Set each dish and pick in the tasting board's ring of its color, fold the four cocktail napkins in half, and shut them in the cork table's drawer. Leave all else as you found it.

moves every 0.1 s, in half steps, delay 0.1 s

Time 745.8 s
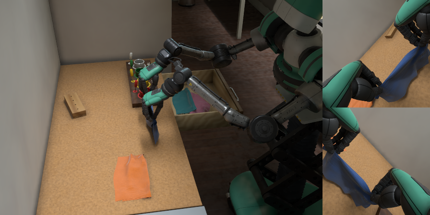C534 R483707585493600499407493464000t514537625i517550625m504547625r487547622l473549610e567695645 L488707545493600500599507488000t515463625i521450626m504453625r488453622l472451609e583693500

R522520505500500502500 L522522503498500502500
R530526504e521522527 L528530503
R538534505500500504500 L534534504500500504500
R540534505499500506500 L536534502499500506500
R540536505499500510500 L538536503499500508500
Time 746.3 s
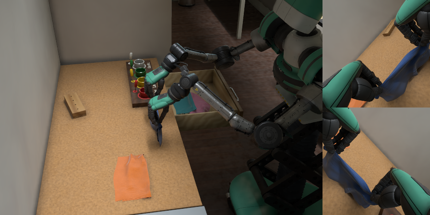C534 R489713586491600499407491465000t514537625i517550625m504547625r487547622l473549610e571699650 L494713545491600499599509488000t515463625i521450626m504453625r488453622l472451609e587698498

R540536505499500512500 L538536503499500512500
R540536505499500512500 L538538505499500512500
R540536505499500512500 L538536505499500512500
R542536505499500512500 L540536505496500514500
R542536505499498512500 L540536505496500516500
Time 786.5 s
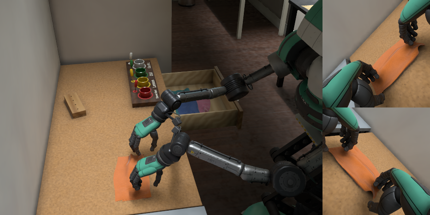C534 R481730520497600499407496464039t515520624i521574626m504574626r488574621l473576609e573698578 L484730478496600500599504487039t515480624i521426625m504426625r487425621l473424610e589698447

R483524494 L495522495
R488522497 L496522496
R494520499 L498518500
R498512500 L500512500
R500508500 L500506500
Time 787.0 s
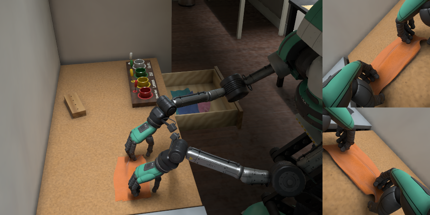C534 R477736519497600499407496464039t515520624i521574626m504574626r488574621l473576609e572696574 L483736476496600501599504487039t515480624i521426625m504426625r487425621l473424610e589698448

R500504500
hold
hold
hold
L500500502
R500504500 L500504502
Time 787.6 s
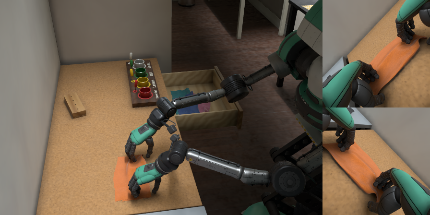C534 R477737519496600499407496464039t515520624i521574626m504574626r488574621l473576609e572696574 L483737476496600501599504487039t515480624i521426625m504426625r487425621l473424610e589699448

R500506500 L500506500
R500508500 L502506500
L500508500
R500510500m500500499 Lt500501500
Ri501500499
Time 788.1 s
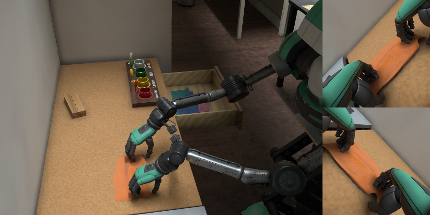C534 R477737519496600499407496464039t515520624i521574626m504574626r488574621l473576609e572696574 L483737477496600501599504487039t515480624i521426625m504426625r487425621l473424610e589699449

R500508500t501499500 L500510498
Lt500501501
L500508498
R500508500 Lt500502501
Ri500500501m500500501
Lt501502500
hold
Lt501503500
Rt501502500i500497500m500497500r500498500l500498500 Lt500498500i500502500m500503500r500503500l500501500
R498510500t501504500i500494500m500495500r500495500l500496500 Lt500496500i500505500m500505500r500505500l500503500
R494510497m500495500 L498508500
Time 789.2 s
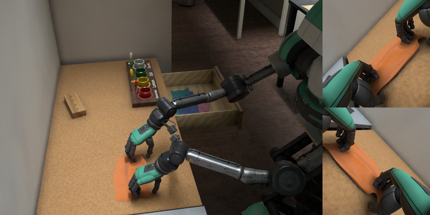C534 R477737519496600499407496464038t514520624i521573626m504573625r488573621l473575609e572696574 L483737477496600501599504487038t515480624i521427625m504427625r487427621l473424610e589699449

R492510497i500494500m500495500r500496500l500496500 Lt500496500i500505500m500505500r500505500l500504500
R492510497t501505500i500494500m500495500r500496500l500496500 L494508499t500495500i500505500m500505500r500505500l500504500
R492510497t501506500i500494500m500495500r500496500l500496500 Li500505500m500505500l500504500
R490510497i500493500m500495500r500496500l500495500 L494508499t500494500i500505500m500505500r500505500l500505500
R490510499t500506500i500493500m500495500r500496500l500495500 L494510499t500493499i500505500m500505500r500505500l500505500
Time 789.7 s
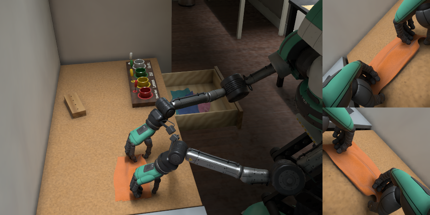C534 R475737518496600498407496464029t515521625i521565626m504565625r488566621l473569609e571695572 L483737477496600501599504487030t515480625i521435625m504435625r488434621l472430610e589698449

R492510499t500506500i500493500m500495500r500496500l500495500 L494510499t500492499i500505500m500505500l500506500
R492510499t500506500i500493499m500495500r500496500l500495500 L494510499t500491499i500505500m500505500r500505500l500506500
R492510499t500506500i500492499m500495500r500496500l500494500 L494508499i500505500m500505500r500505500l500506500
R494510499t500506500i500493499m500495500r500496500l499495500 Lt500492500i500505500m500505500r500505500l500506500
R494510499t500507500i500494500m500495500r500496500l500494500 L496510500t500492500i500505500m500505500r500505500l500506500
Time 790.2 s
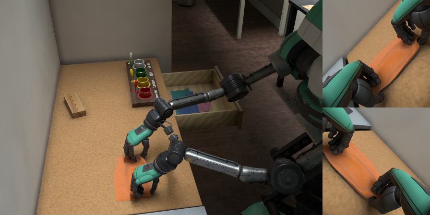C534 R473737517496600498407496464013t515528625i521556626m504557625r488560621l473561610e570693570 L482737477496600501599504487019t515477625i521442625m504443625r487442621l472439610e588697450

Rt500507499i500494499m500495500r500496500l500494500 L496510500t500491500i500505500m500505500r500505500l500506500
R498512500t500507500i500494499m500495500r500496500l500494500 Lt500490499i500506500m500505500r500505500l500506499
Rt500508499i500494498m500495499r500496500l500494500 Lt501489499i500506500m500505500r500505500l501506499
Rm500494499r500496500l500494500 Lt501489499i500506499m500505500r500505500l501505500
Rt500510499m500495500r500495500 Lt501489499m500504500r500505500
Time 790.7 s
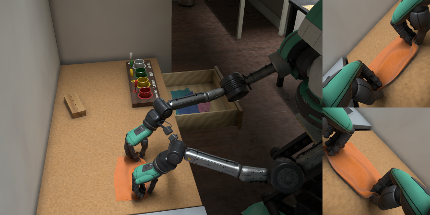C534 R473737517496600498407496464000t515534625i522549625m504550625r488554621l472552610e570693570 L481737477496600500599504487005t514470625i521450625m504450626r487449622l472448609e588697450

Rr500495500 Lt501489499l500502500
Rt501510497m500499499r500495500 Lt500490498m500502499
Rt502519494i499493498m500496498 Lt500492498i499500500m500502499
Rt503526490i498489496m501493496 Lt501484495i499505498m500505497
Rt503527490 Lt502478492i499509496m501507496
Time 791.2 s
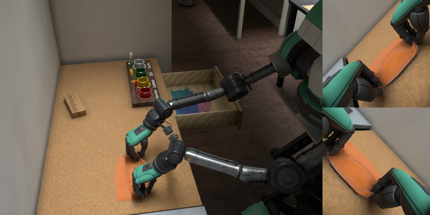C534 R473737517496600499407496464000t515535626i522548625m504549626r488547622l473549610e570692569 L481737477496600500599504487000t515466626i521450625m504451626r487453622l472451609e588697450

R496510500 Lt502474490i499512495m501508496
Rt503527490i498489495
hold
R498510502
hold
